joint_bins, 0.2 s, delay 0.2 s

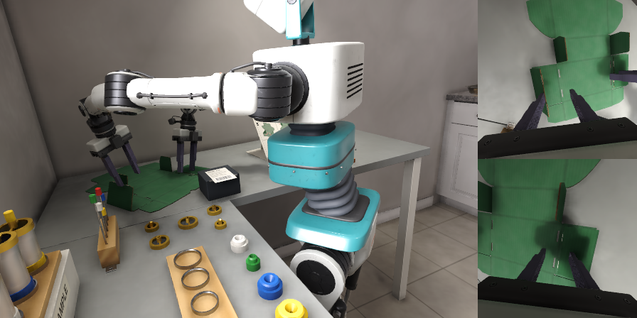R joints 87 11 -109 46 -66 66 -149, 614 -75 26, 2 25 -97, -3 -97 -25, 59. L joints 95 24 -110 47 -60 76 -164, 621 198 97, -1 -25 -97, -3 -97 25, 64. Torso joints 397. Base. Camera -226 771 441, 53 -79 -32, -84 -53 -9

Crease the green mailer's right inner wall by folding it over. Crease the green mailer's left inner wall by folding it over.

128 128 128 128 128 128 128 119 118 125 128 122 126 121 125 120 128 128 128 128
